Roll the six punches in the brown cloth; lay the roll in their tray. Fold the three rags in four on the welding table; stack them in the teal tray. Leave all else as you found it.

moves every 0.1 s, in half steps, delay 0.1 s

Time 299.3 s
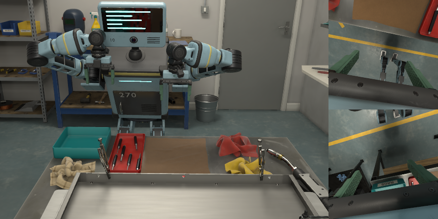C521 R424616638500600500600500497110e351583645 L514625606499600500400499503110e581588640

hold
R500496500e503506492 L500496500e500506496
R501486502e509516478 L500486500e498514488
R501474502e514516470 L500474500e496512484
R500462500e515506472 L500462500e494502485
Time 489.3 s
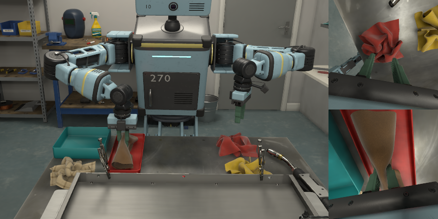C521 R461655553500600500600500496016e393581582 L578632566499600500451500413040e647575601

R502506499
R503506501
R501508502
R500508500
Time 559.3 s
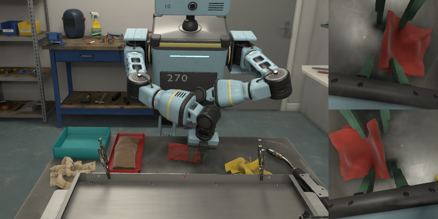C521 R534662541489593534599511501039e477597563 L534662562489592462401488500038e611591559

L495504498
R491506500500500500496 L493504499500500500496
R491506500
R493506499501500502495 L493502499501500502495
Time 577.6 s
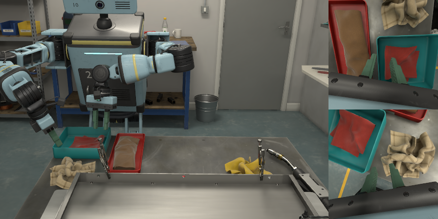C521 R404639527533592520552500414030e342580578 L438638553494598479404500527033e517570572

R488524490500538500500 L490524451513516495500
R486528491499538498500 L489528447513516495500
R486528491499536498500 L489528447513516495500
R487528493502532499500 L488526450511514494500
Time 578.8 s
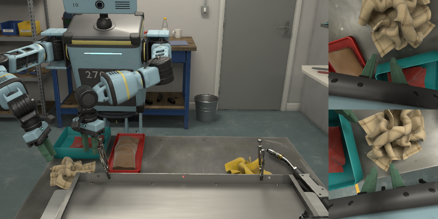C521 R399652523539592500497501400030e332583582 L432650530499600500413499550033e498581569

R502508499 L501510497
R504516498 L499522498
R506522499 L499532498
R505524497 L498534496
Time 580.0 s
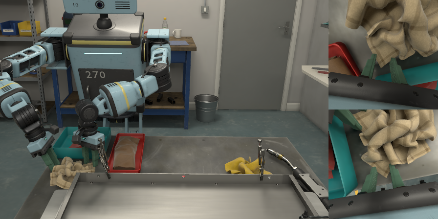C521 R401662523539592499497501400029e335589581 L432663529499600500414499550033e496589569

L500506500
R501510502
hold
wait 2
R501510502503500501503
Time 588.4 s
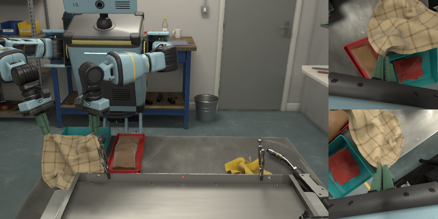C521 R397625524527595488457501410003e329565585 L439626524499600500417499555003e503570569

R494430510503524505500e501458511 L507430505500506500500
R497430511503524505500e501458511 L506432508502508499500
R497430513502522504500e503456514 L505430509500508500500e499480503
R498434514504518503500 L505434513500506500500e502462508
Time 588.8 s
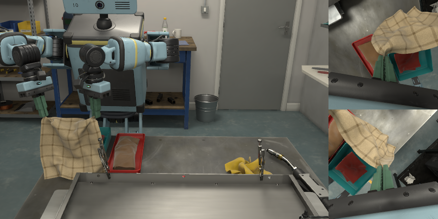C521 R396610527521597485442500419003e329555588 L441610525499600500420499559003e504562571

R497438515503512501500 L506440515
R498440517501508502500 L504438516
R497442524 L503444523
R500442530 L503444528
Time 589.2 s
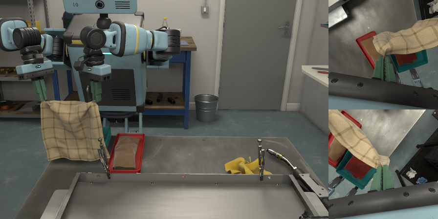C521 R395597530519597484435500424003e329547591 L442597529499600500421499561003e505555573

R499446532 L505446531
R499452532 L504450534
R500462527 L503462528
R501474520 L502474521
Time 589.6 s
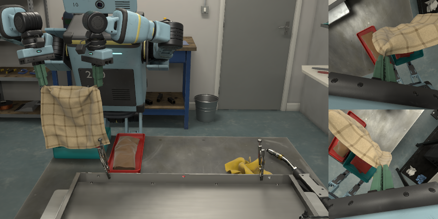C521 R395585538519597484435500424003e327541596 L443585536499600500421499561003e508548575

R500486509 L501488511
hold
hold
L500500500
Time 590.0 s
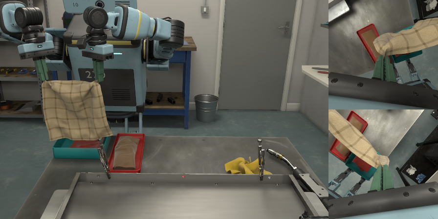C521 R395583539518597485435500424003e327540596 L443583537499600500421499561003e508547576

hold
hold
hold
hold
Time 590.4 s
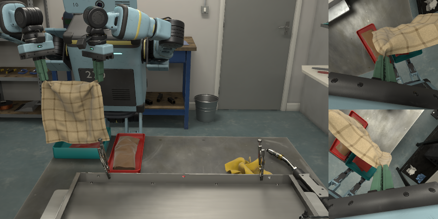C521 R395583539518597485435500424003e327540596 L443583538499600500421499561003e508547576

hold
hold
hold
hold
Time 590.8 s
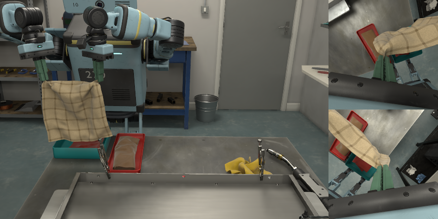C521 R395583539518597485435500424003e327540596 L443583538499600500421499561003e508547576

hold
hold
hold
hold
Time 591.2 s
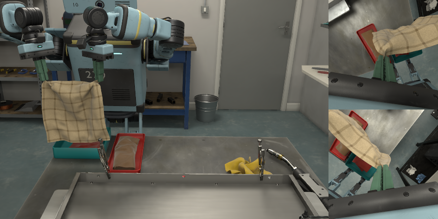C521 R395583539518597485435500424003e327540596 L443583538499600500421499561003e508547576

hold
hold
hold
hold
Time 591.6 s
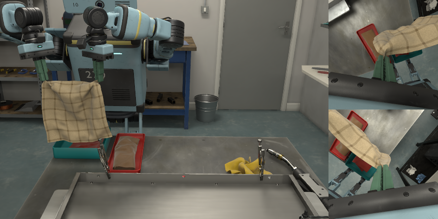C521 R395583539518597485435500424003e327540596 L443583538499600500421499561003e508547576

hold
hold
hold
hold
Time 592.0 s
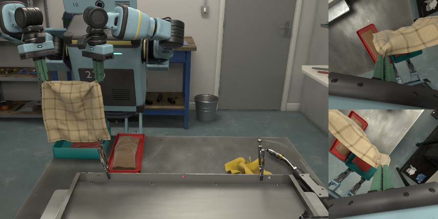C521 R395583539518597485435500424003e327540596 L443583538499600500421499561003e508547576

hold
hold
hold
hold
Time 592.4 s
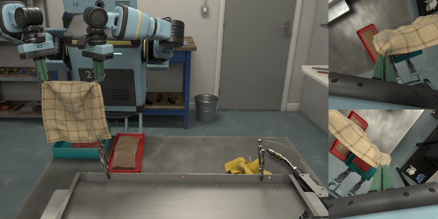C521 R395583539518597485435500424003e327540596 L443583538499600500421499561003e508547576

hold
hold
hold
hold
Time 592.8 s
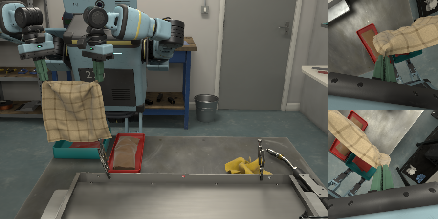C521 R395583539518597485435500424003e327540596 L443583538499600500421499561003e508547576

hold
hold
hold
hold
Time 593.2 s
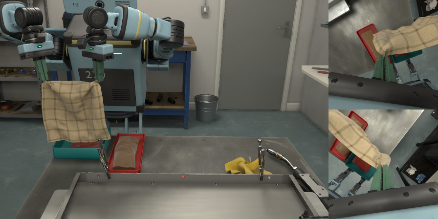C521 R395583539518597485435500424003e327540596 L443583538499600500421499561003e508547576

hold
hold
hold
hold
hold
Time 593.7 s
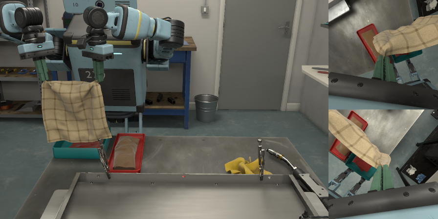C521 R395583539518597485435500424003e327540596 L443583538499600500421499561003e508547576

B500501500
B500504500
B500507500
B501511500
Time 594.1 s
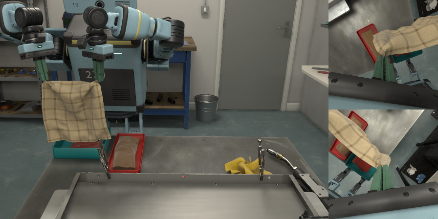C521 R395583539519597485435500424003e327540596 L443583538499600500421499561003e509547576

B501514500
B501517500
B501520500
B501523500
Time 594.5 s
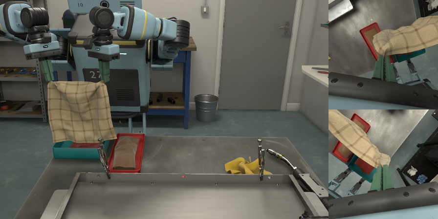C521 R401583539519597485435500424003e333540596 L449583537499600500421499561003e515547575

B501526500
B501528500
B502530500
B502533499
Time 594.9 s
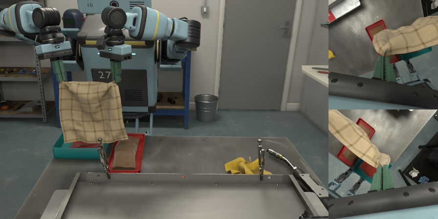C521 R412583538519597485435500424003e344540595 L460583536499600500421499561003e525547574

R500500500 B502535499
B502536500
B502537500
B502538500
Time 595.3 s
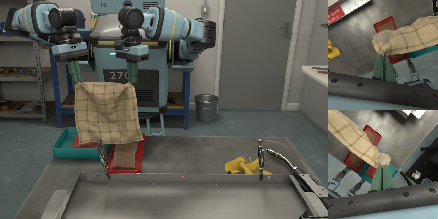C521 R427583537518597485435500424003e359540593 L475583535499600500421499561003e540547573

B502539500
B502539500
B502539500
B502539500
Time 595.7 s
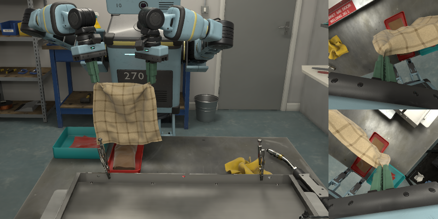C521 R446583535518597485435500424003e379540592 L494583533499600500421499561003e561547571

B502539500
B502538499
B502537499
B502536500
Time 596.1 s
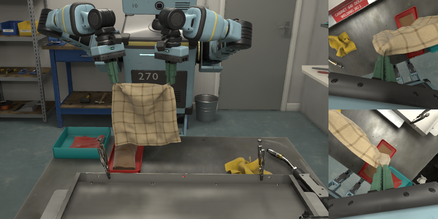C521 R460583534518597485435500424003e392540591 L508583532499600500421499561003e574547570

B501534500
B501532500
B502530500
B502527500
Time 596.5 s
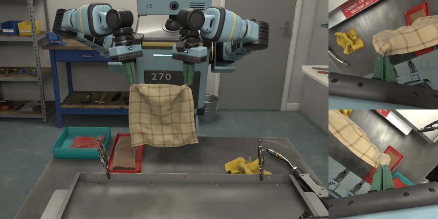C521 R475583532518597485435500424003e407540590 L523583531499600500421499561003e588547569

B501525500
B501522500
B501519500
B501516500
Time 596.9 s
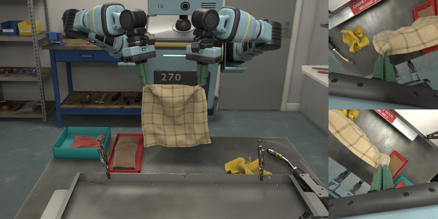C521 R486583531518597485435500424003e418540589 L534583530499600500421499561003e599547568

B501513500
B500510500
B500506500
hold
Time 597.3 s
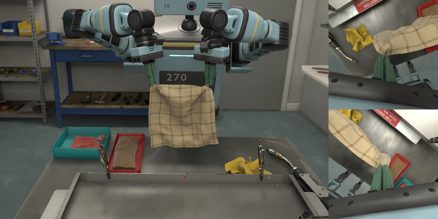C521 R492583531518597485435500424003e424540588 L540583529499600500421499561003e605547567

hold
hold
hold
hold
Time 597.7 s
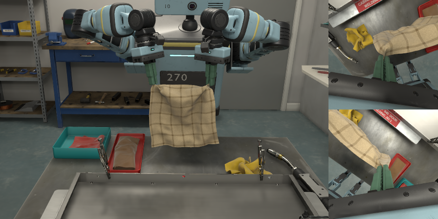C521 R492583531518597485435500424003e424540588 L540583529499600500421499561003e606547567

hold
hold
hold
hold
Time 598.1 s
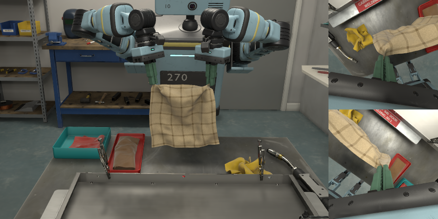C521 R492583531518597485435500424003e424540588 L540583529499600500421499561003e606547567

hold
hold
hold
hold
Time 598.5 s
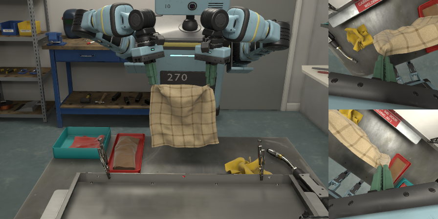C521 R492583531518597485435500424003e424540588 L540583529499600500421499561003e606547567

hold
hold
hold
R500502513 L500502513
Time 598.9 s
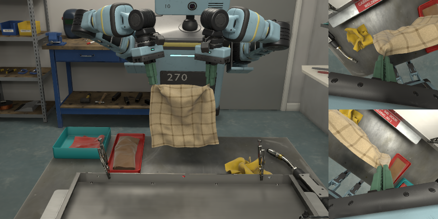C521 R492583531518597485435500424003e424540588 L540583529499600500421499561003e606547567

R500504527 L500504527
R500504538 L502504539
R501506549 L501506549
R503510557 L500510556
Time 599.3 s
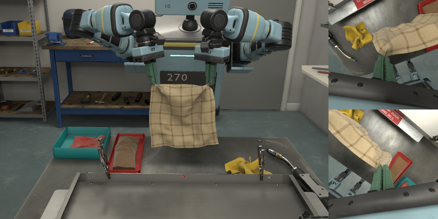C521 R492584536518597484435500424003e422540590 L541584534499600500421499561003e609547568

R503512562 L501514563
R501512567 L503516566
R502514569e475494526 L502516569e523496510
R501516567e477494525 L502516569e520492512
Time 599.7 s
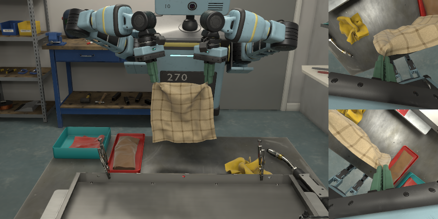C521 R493586549518597484435500424003e416540595 L541587547499600500421500561003e614548569

R501518567502500499500e478500523 L502516569
R501520567e482500521 L501520567
R501520567 L501522567
R501522572 L502524569
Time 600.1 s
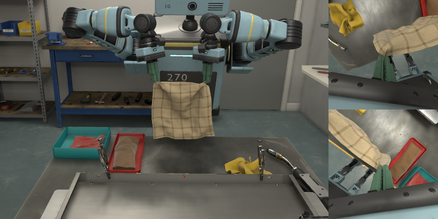C521 R493591565518597484435500424003e411540601 L542591564499600500421499561003e619546571

R502528573 L503528571
R501534563e486524498 L500534561
R501538545e489526492 L500538543
R500544509e496520488 L500544509
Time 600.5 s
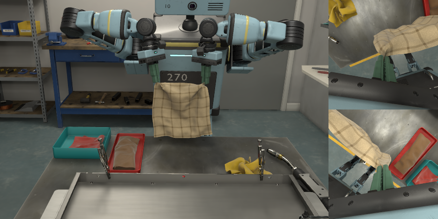C521 R493596578518597484435500424003e408542602 L542597577499600500421499561003e620547571

R501550479 L499548480
R499552460 L499552460
R499550451e501518484 L498550449e502530490
R497544445e507526478 L498544445e501524493
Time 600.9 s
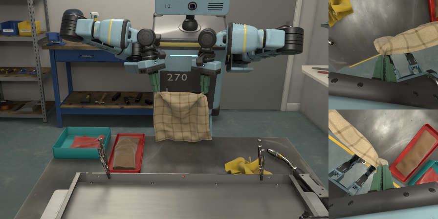C521 R493606576518597484435500424003e408547599 L542607574499600501421499561003e620553569

R498538445e509528475 L498536445
R498534440 L498532440
R498538440 L500536439
R498534440 L498534440
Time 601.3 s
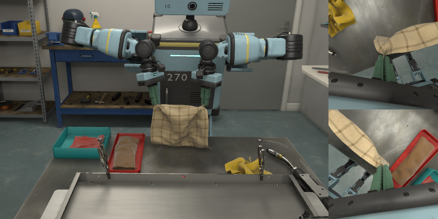C521 R493615564518597485435500424003e410552594 L542616562499600501421499561003e619558567

R497536443 L497536443
R497540443 L497538443
R500542444 L498540445
R499542446e520516478 L498542445
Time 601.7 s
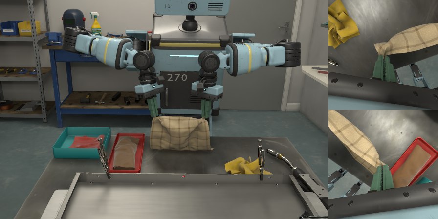C521 R492623551518597485435501424003e413558589 L541623549499600501421499561003e617564565

R499542446 L498542445
R497538447 L498540449
R498540452 L499540451
R498538449 L498538449
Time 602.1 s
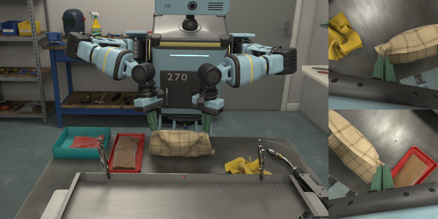C521 R492632540518597485435501424003e417562584 L540633538499600501421499561003e614570563

R498540449498498501500 L498540449
R499540451 L499540451
R499536455 L499536455
R500528464 L498528465
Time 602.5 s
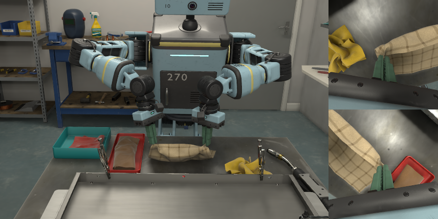C521 R492641529518597485435500424003e421568580 L540641527499600501421499561003e609576562

R501518475 L499520476
R500510487 L500508487
hold
L500500500
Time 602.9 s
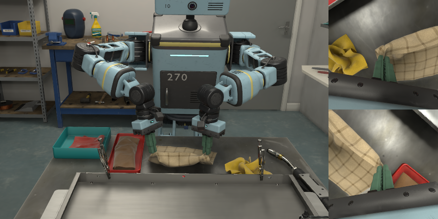C521 R492645523518597485435500424003e424571577 L540646521499600500421499561003e605579561

hold
hold
hold
R499496507500502500500 L500496500500502500500
R501494515 L501494502
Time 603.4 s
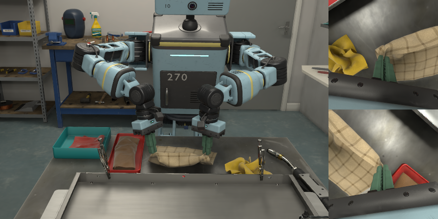C521 R492645523518597485435500424003e424571577 L540646521499600500421499561003e605579561

R503492523499502498500 L501492502500502500500
R501492529e488486508 L502492504500504500500
R501490533499504498500 L501490506500504500500e502486499
R504492534 L502492508500504500500
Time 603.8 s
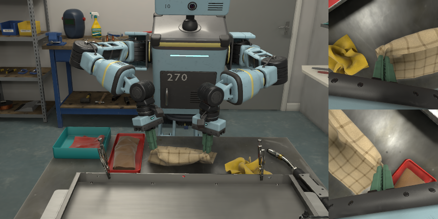C521 R492643529519597484433500425003e421568580 L540644522499600500422499563003e606577561

R504492534499504498500 L502492508500506500500
R504498534499506498500 L502500512500508500500
R507500535499508498500 L504500521500510500500
R508500537498508496500 L507500530500510500500
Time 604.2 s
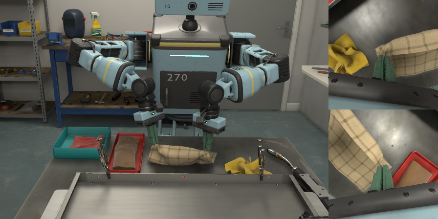C521 R493642536519596482431500428003e419567581 L540643524499600500425499567003e607576561

R508500537496510497500 L509500538500512500500
R509502538496512497500 L508502541500514500500
R508506537498512496500 L509504538502514499500
R507508535498510496500 L508508537502512499500
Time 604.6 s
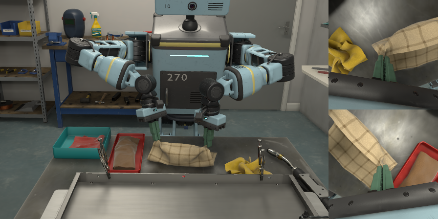C521 R495643544520595478425500434003e417567583 L542643532499600500432500573003e612576562

R507512535496510497500e495502503 L509514534500512500500
R507518535496510497500e500506500 L509518534500514500500
R508522532496510497500e499512498 L508522532500514500500
R506524529498510496500 L506522529500512500500
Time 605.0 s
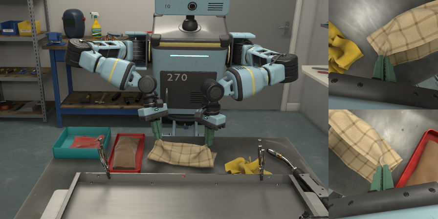C521 R496646551520594474420500439003e416568584 L544646540499600500439500579003e616577563

R505524527499508498500 L505526527502510499500
R506520524497506499500 L505522522500508500500
R506522524497506499500 L505524522500506500500
R505524522 L504522521500506500500
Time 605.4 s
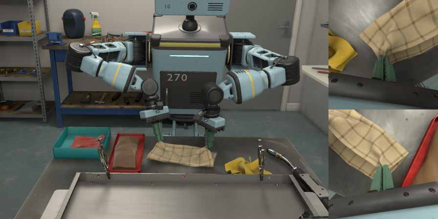C521 R498651557520594471417500444003e416572583 L545652545499600500445500583003e619579564

R504518516499504498500 L504518516
R504514512 L502514512501504502500
hold
L501502502
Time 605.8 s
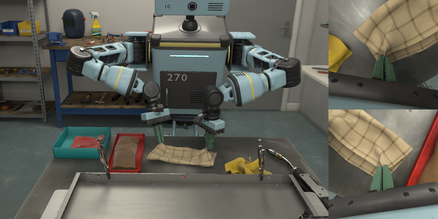C521 R498654560520593470416500446003e416576582 L546655548499600500448499585003e620581564

R500500500
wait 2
L500500500
R500504504 L502504504
R504510512 L502510508
R504514516e509508495 L505516513
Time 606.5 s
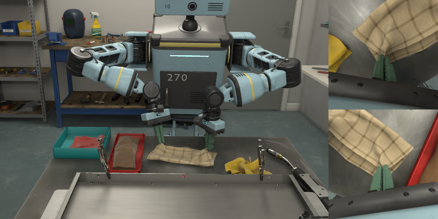C521 R499655560520593470416500446003e416576582 L546656549499600500447499585003e620581564

R505516518e511510494 L504518516
R505518518e504510495 L503518514
R504518512 L502518508
R503512505 L502514504
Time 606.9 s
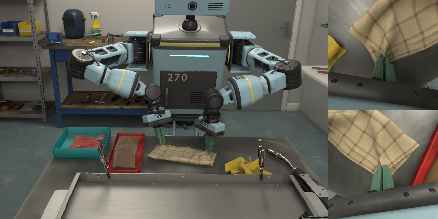C521 R500659564520593470416500446003e418579581 L547660552499600500447499585003e621583565

R500512504 L502514504
R499510503 L502512504
R499506503 L501508502
R501504502500500500504 L501504502499500498510
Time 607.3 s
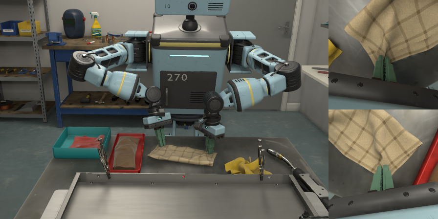C521 R500661565520593470416500446003e418581581 L547662552499600500447499585003e621585565

R499502503 L501502502499500498504
R496500502500500500506 L503500501500500500507
R495500503 L504498500
R495500503500500500507 L505500502500500500506
